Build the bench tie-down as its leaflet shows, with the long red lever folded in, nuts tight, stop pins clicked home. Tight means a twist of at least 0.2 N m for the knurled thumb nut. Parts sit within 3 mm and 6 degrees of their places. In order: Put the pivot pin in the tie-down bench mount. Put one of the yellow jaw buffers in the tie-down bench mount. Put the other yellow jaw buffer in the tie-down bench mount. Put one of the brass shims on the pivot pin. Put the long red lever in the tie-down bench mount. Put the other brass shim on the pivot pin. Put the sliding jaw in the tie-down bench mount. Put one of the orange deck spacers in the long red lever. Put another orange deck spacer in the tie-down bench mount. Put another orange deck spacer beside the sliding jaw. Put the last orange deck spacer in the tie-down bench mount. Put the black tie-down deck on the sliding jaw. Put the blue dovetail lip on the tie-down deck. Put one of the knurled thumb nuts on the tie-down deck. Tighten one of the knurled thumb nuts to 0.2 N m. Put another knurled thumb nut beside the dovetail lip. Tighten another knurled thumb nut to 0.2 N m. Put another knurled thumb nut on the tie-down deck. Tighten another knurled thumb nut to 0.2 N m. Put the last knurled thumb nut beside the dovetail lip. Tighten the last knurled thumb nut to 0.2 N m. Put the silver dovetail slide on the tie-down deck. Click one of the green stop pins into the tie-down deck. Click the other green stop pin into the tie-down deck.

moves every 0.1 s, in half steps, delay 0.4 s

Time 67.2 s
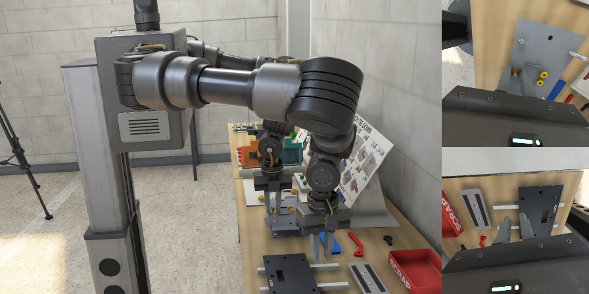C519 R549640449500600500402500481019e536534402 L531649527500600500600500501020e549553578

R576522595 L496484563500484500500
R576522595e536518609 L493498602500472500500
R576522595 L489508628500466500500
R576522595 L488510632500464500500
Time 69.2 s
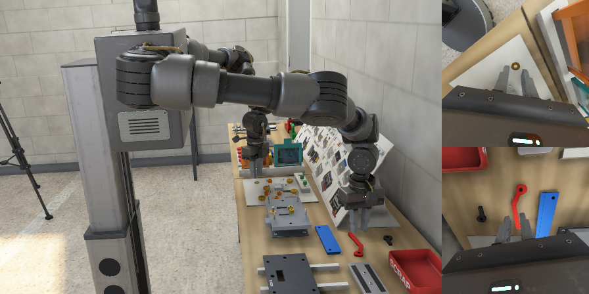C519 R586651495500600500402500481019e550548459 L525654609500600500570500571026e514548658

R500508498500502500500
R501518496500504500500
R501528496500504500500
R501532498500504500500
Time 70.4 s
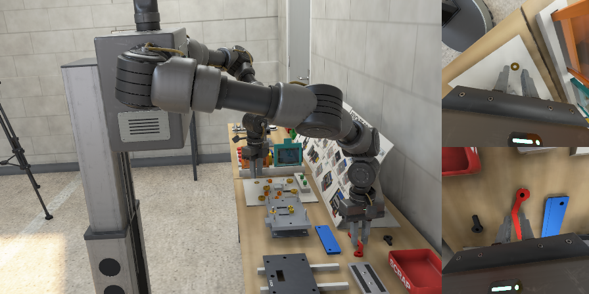C519 R587660494500600500401500484019e548555462 L525654609500600500570500571026e513548658

hold
hold
hold
hold
hold
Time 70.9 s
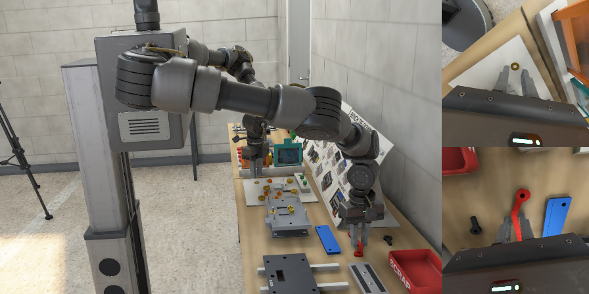C519 R587662494500600500401500484019e548556462 L525654609500600500570500571026e513548658

R498482500500496500500
R492464502500490500500
R475448508500466500500
R456446515500440500500e514434474
R446442517500426500500e513428478
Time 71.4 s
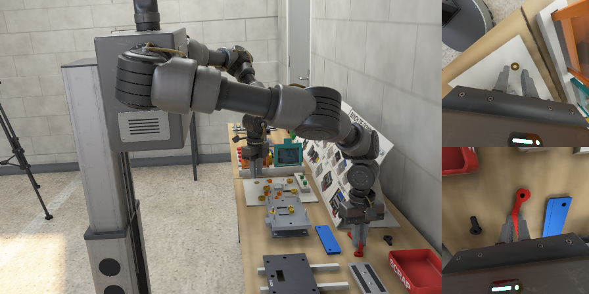C519 R587662494500600500401500484010e548556462 L525654609500600500570500571026e513548658

R443442520500424502500e509430487
R443442520500424502500e506436490
R445444519500424500500e506434501
R445454519500424500500
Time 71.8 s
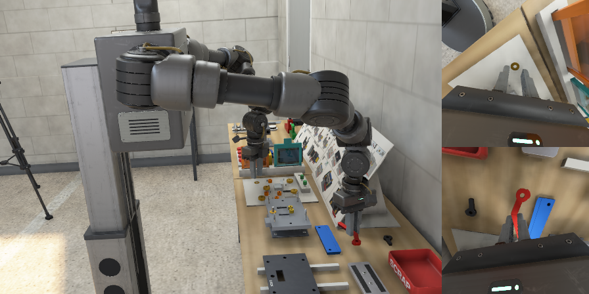C519 R581652496501600500410500456010e550547457 L525654609500600500570500571026e513548658

R445466519500424502500
R443482520500424502500e498480511
R445492519500424500500e500492508
R445498519500424500500
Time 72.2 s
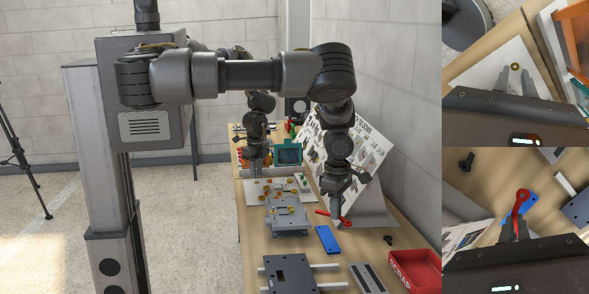C519 R570640500501600500444501417010e552534455 L525654609500600500570500571026e513548658

R445500519500424500500e499502515
R445500519500424500500e499506515
R445500519500424500500e498506519
R447498519500424500500e497496530
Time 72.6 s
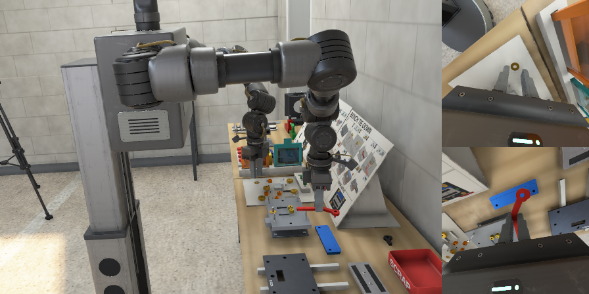C519 R559637504500600500494500400010e552528457 L525654609500600500570500571026e513548658

R443502520500424502500e496488536
R445500519500424502500e496494534
R445502519500424500500e496512528
R445504519500424500500e496518528
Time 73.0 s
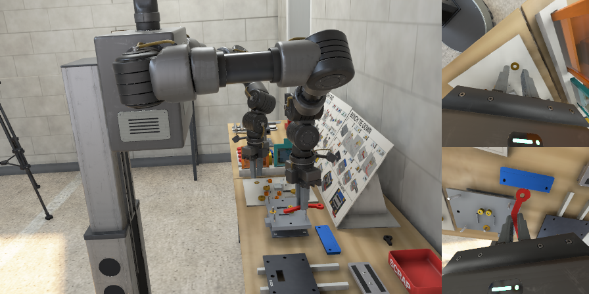C519 R548637508500600500545500411010e552528460 L525654609500600500570500571026e513548658

R444508517500424500500e495518532
R446508517500426500500e496522528
R449512518500430500500e496526526
R464518513500450500500e495528522
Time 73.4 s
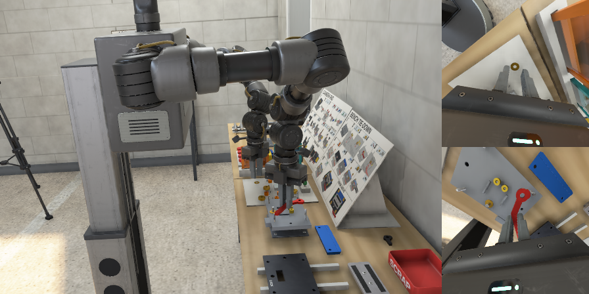C519 R537637512500600500584500446010e551528467 L525654609500600500570500571026e513548658

R481524507500474500500e497534507
R494524501e500540492
R500516500e500534490
R500508498
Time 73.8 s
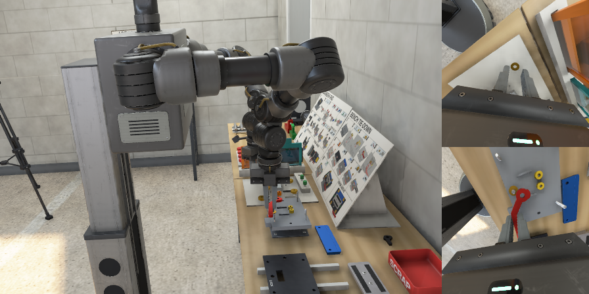C519 R527639516500600500600500493010e550532472 L525654609500600500570500571026e513549658

L500498500
hold
hold
hold
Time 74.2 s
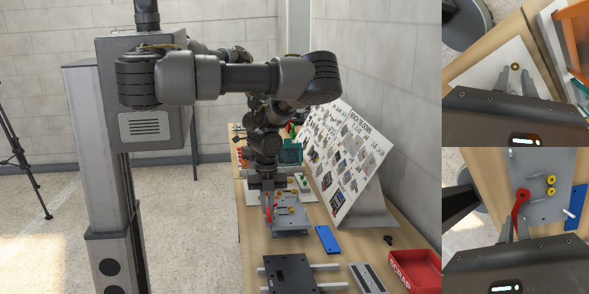C519 R525644516500600500600500500010e550539472 L525654609500600500570500571026e513549658

hold
R502502500
R500506500
R500508500
R499510502500498500500
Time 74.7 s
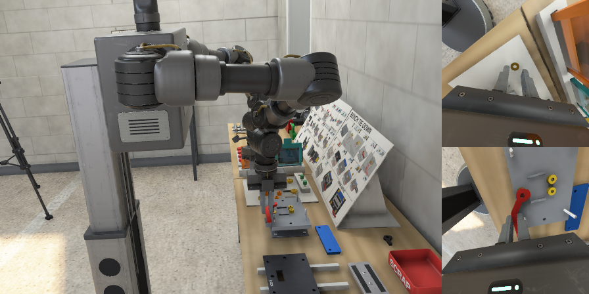C519 R525644516500600500600500500010e550540472 L525654609500600500570500571026e513548658

R500510502
R500510500
R500508500
R500510500
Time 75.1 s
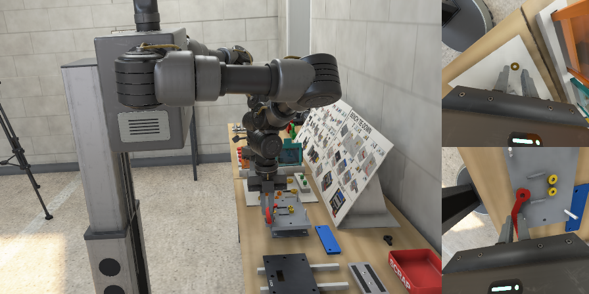C519 R525645516500600500600500500010e550540472 L525654609500600500570500571026e513548658

R500508500
hold
hold
hold
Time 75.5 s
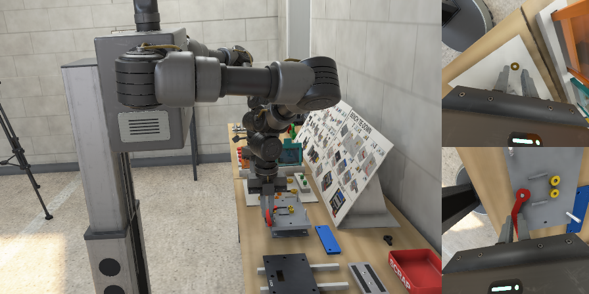C519 R525647516500600500600500501010e549542473 L525654609500600500570500571026e513548658

R500500500498500500510
R500500500498500500506
hold
hold
R500490500
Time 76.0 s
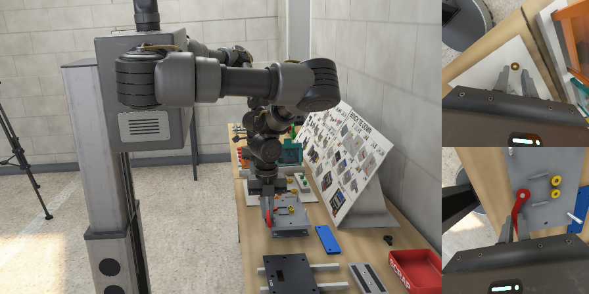C519 R525648516500600500600500501010e549543473 L525654609500600500570500571026e513548658

R500472500
R501454498 L500498500
R502442491
R510452465
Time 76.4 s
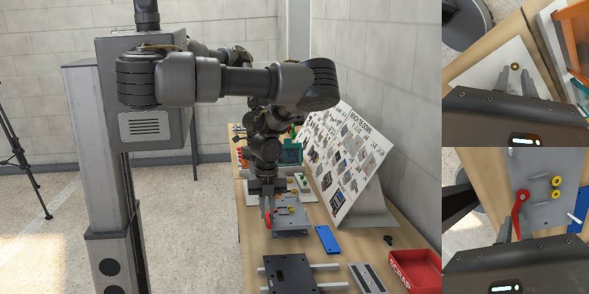C519 R525648516500600499600500501016e549543473 L525654609500600500570500571026e513548658

R526474426
R538494392
R545504376502500500500e506484371
R546506372
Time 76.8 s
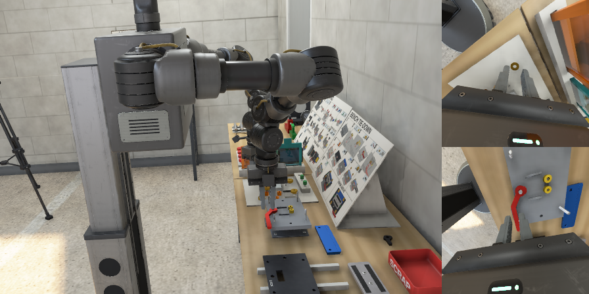C519 R526638515500600499600500501016e550536472 L525654609500600500570500571026e513548658

R546508372
R546506374e472510348
R546508374e460512357
R544508374e451516364
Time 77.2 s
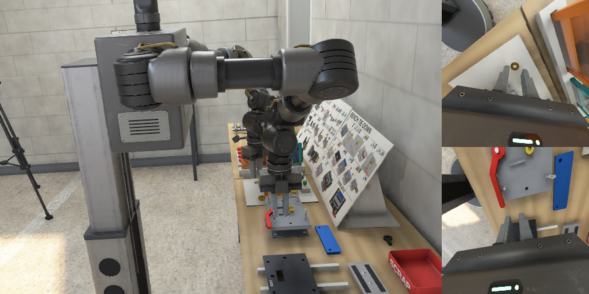C519 R533637494500600500600500501016e552532452 L525654609500600500570500571026e513548658

R543508379e446514375
R535506397
R526504426
R515500459
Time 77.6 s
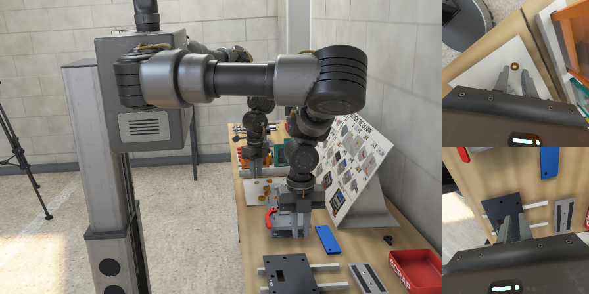C519 R542638469500600500600500501016e547532423 L525654609500600500570500571026e513548658

R506500484
R503500497500500500500
hold
hold
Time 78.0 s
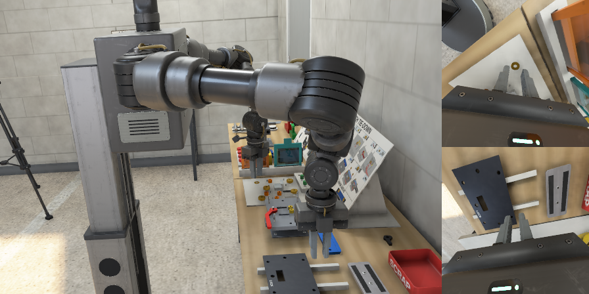C519 R549640451500600500600500501016e538534404 L525654609500600500570500571026e513548658

L500500498
L500504500
L500510500
L500512500
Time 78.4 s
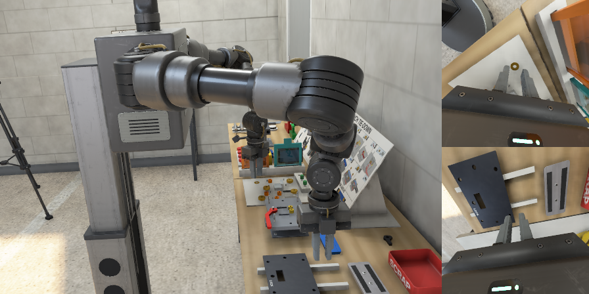C519 R550640450500600500600500501016e536534402 L525654609500600500570500571026e513548658

L498512500
L498512500
L500512500
L500512500
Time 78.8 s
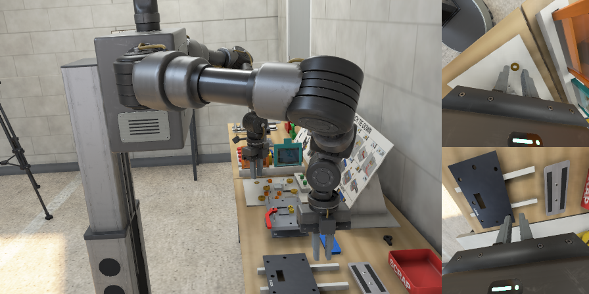C519 R549640450500600500600500501016e536534402 L525655609500600500570500571026e513549658

L500512500
L500512500
L500512500
L500510498
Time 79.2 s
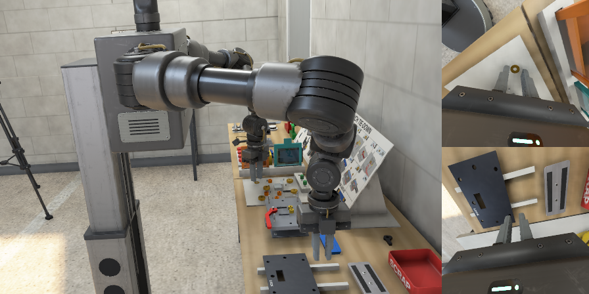C519 R549640450500600500600500501016e537534402 L525657609500600500570500571026e513551657

L500506498e506502492
L500506500e507498494
L500500500e498502500
L500500500500500500503
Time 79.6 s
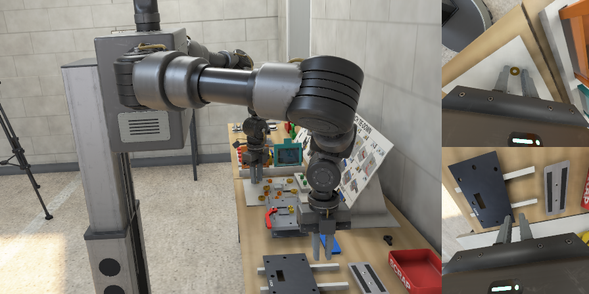C519 R549640450500600500600500501016e537534402 L525660609500600500570500571026e513552657

hold
hold
hold
hold
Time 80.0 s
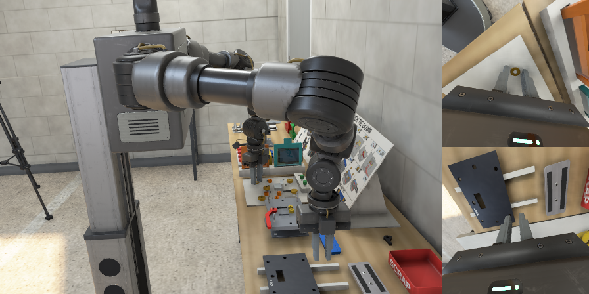C519 R549640450500600500600500501016e537534402 L525660609500600500570500571026e514552656

L500500500500500500471
hold
hold
hold
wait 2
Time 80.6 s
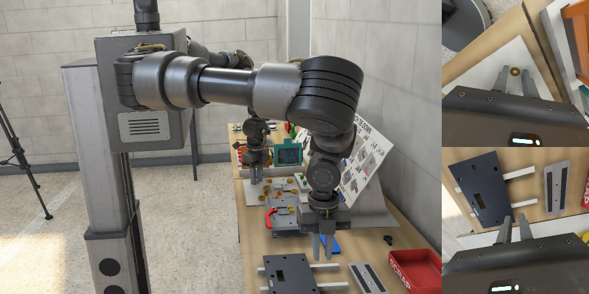C519 R549640450500600500600500501016e537534402 L525660609500600500570500571029e514553657

L499486488
L501472471
L506466437
L506466406
L508466385e589502407
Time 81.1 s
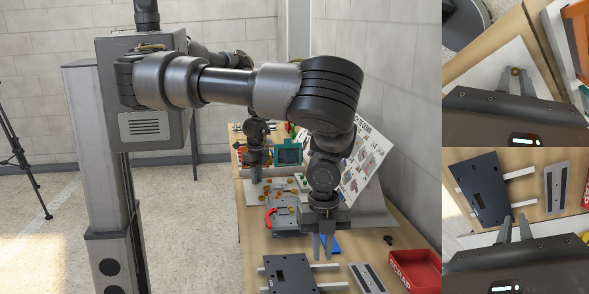C519 R549640450500600500600500501016e537534402 L525660609500600500570500571019e514553657

L509466383e591496392
L509468383
L507468383
L505466384
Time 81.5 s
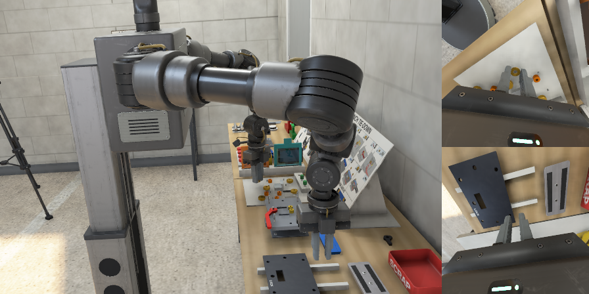C519 R549639450500600500600500501016e537534402 L526655598500600500570500571020e522552650

L507466383
L509468383e546480374
L509472383e537476372
L507482383e530466367
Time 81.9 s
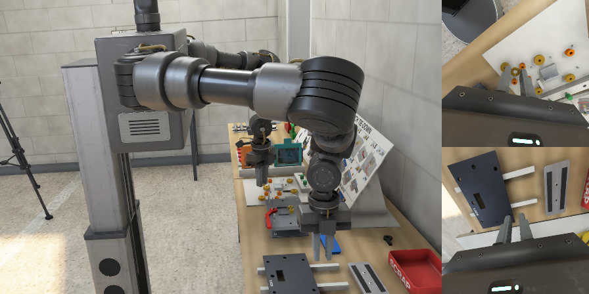C519 R550640450500600500600500501016e537534402 L528648574500600500570500571019e538551628

L506496386e517480373
L506508396e507496391
L505516417
L504516450
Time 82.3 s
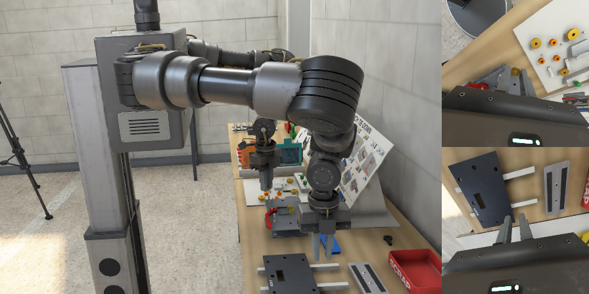C519 R550640450500600500600500501016e537534402 L529642551500600500570500571019e548548602

L503512479
hold
hold
hold
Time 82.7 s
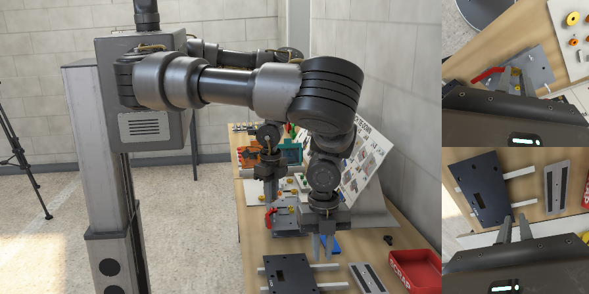C519 R549640449500600500600500501016e537534402 L530642530500600500570500571019e550546580

hold
L500502500
L500504500
L500508500
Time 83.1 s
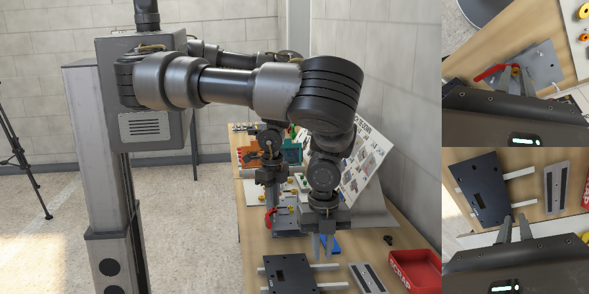C519 R549639450500600500600500501016e537534402 L531644527500600500570500571019e550548578

L498510500
L498512500
L500512500
L500510500
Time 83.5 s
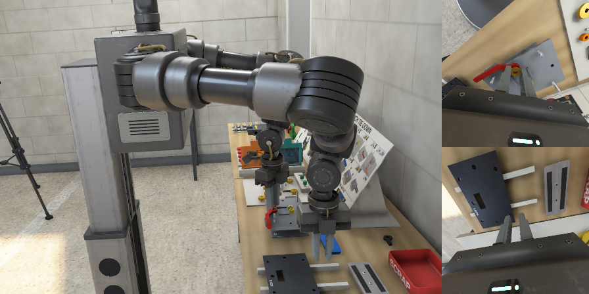C519 R549640450500600500600500501016e537534402 L531644527500600500570500571019e550548578

L500506500
L500500500
hold
hold
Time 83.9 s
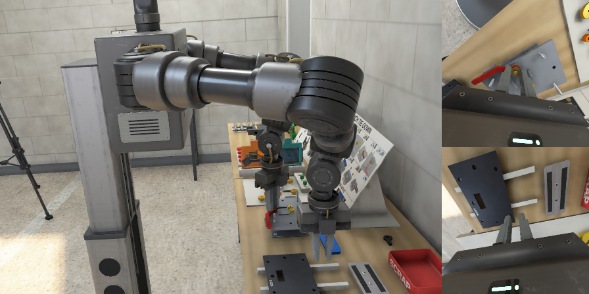C519 R549640450500600500600500501016e537534402 L531647527500600500570500571019e549550578

hold
hold
hold
L500500500500500500510
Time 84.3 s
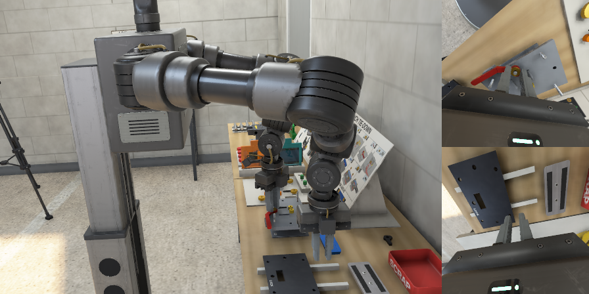C519 R549640450500600500600500501016e537534402 L531647527500600500570500571019e549550578

L500500500500500500506
hold
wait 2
L499486504
L502470510
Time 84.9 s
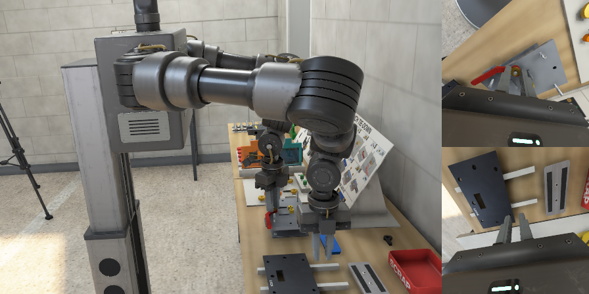C519 R549640450500600500600500501016e537534402 L531647527500600500570500571025e549550578

L510466543500514500500
L520474584500534500500
L529488614500546500500
L532500626500550500500e490474622
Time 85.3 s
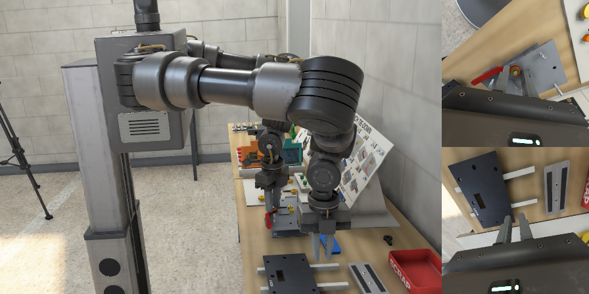C519 R549640450500600500600500501016e537534402 L531646527500600500570500571025e550550578

L531510630500550500500
L530518626500548500500
L532522624500548500500
L532524624500548500500e457492611
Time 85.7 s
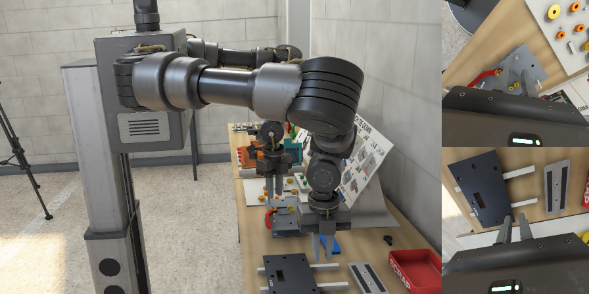C519 R549640449500600500600500501016e536534402 L534641541500600500582500557025e550544592

L530524625502548500500
L529522614502546500500
L523516589500536500500e454514573
L516510560500524500500
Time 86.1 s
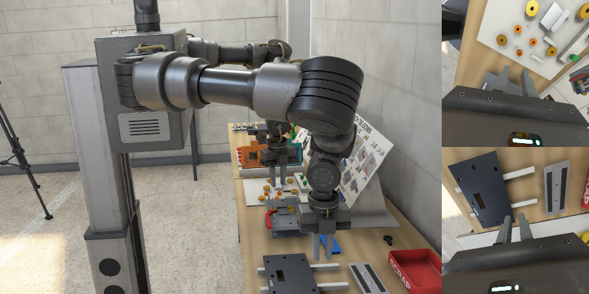C519 R549640450500600500600500501016e536534402 L541644566500600500596500527025e545542618

L507506531500512500500
L503502512
hold
hold
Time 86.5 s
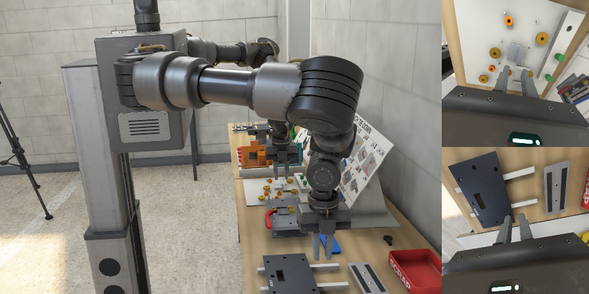C519 R549639450500600500600500501016e536534402 L546648589500600500600500497025e536541636

hold
hold
L498508500500496500492
L498516500500492500500
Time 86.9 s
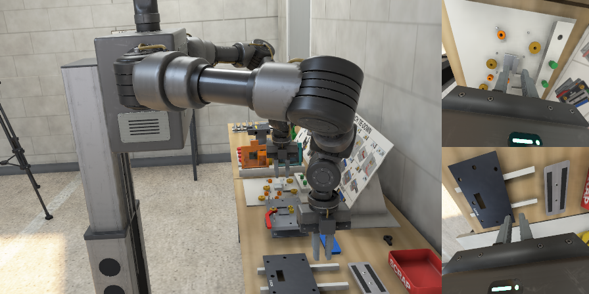C519 R549640450500600500600500501016e536534402 L547649593500600500600500491025e533542639

L498526500
L500528500500496498500
L500524500
L498516500
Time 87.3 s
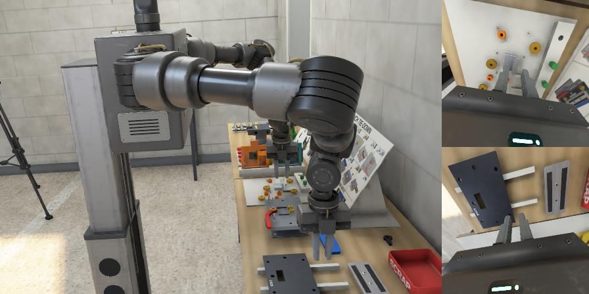C519 R549640450500600500600500501016e537534402 L547650593500600500600500493025e533543639

hold
hold
hold
L500500500
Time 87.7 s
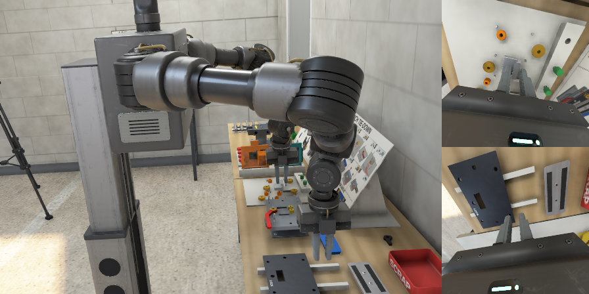C519 R549640450500600500600500501016e537534402 L547655593500600500600500496017e533546638

hold
hold
L500500500500500500482
hold
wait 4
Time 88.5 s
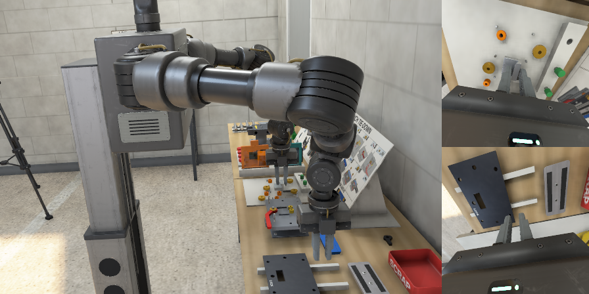C519 R549640450500600500600500501016e537534402 L547656593500600500600500496017e533547638

L500484498
L499468494500504500500
L496466476500528500500
L493474461500556500500
L489482447500572502500e532484453
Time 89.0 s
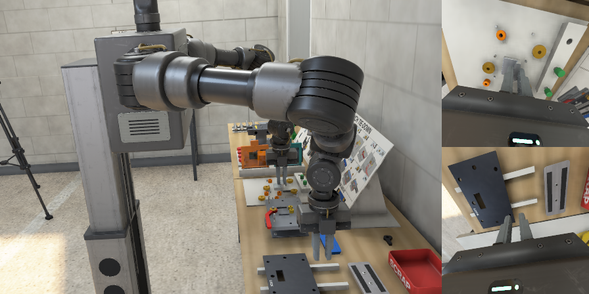C519 R549640450500600500600500501016e537534402 L547656593501600500600499496010e533547638

L491486445500576502500e533486449
L490486443500576500500e533484447
L489488443500576500500
L489486445500576500500
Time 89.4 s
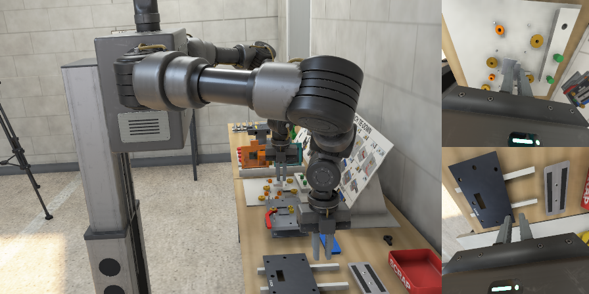C519 R549639450500600500600500501016e537534402 L546650589501600500597499478010e535544636

L489486443500576500500
L490488443500574500500
L490488443500576500500
L491486445500576500500e522482437
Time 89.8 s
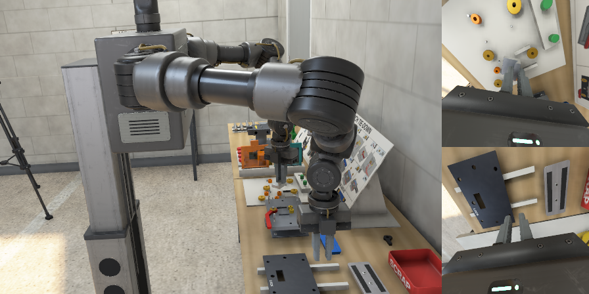C519 R550640450500600500600500501016e537534402 L544648578500600500573500432010e541541626

L491486445500574500500
L489486445500574500500
L489488445500576500500
L489488445500576500500
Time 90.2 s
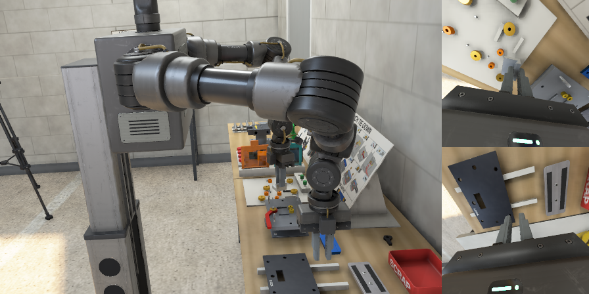C519 R550640450500600500600500501016e537534402 L542646566500600500528500404010e546539615

L490490443500574500500e512484438
L490490443500574500500e509484434
L490490443500576500500e507482435
L489492445500576500500
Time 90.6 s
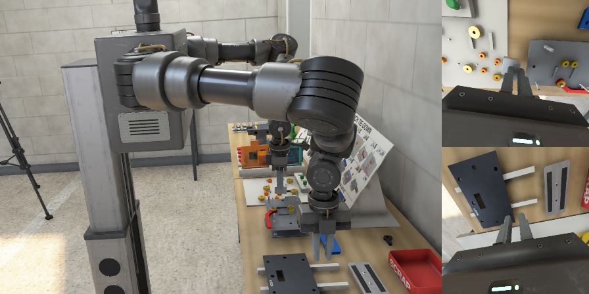C519 R549640450500600500600500501016e537534402 L540643555500600500476500403010e549536603

L491490445498576500500
L491492445498574500500
L489494445500574500500
L491496453500566500500
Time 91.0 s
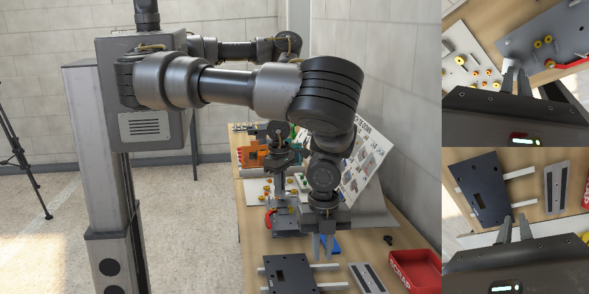C519 R549640450500600500600500501016e537534402 L538641544500600500431500428010e551534590

L493498461500554500500
L494502477500532500500
L498506490500514500500
L500506498
